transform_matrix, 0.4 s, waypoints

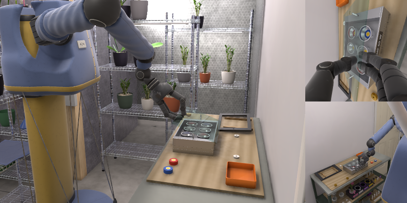R 720 -221 147, 71 -4 -70, -70 3 -71, 0, tips 0 -8 173, 15 14 176, -15 13 177. Base. Camera 870 -1510 551, -21 94 -26, 98 22 -1
matrix: -0.052 -0.701 0.711 0.720 -0.999 0.029 -0.045 -0.221 0.011 -0.712 -0.702 0.147; gripper: 0.000; thumb: 0.000 -0.008 0.173; index: 0.015 0.014 0.176; middle: -0.015 0.013 0.177
base: 0.000 0.000 0.000

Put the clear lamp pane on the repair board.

matrix: -0.053 -0.702 0.710 0.739 -0.999 0.029 -0.046 -0.222 0.011 -0.711 -0.703 0.176; thumb: 0.000 0.006 0.166; index: 0.015 0.000 0.171; middle: -0.015 0.000 0.172
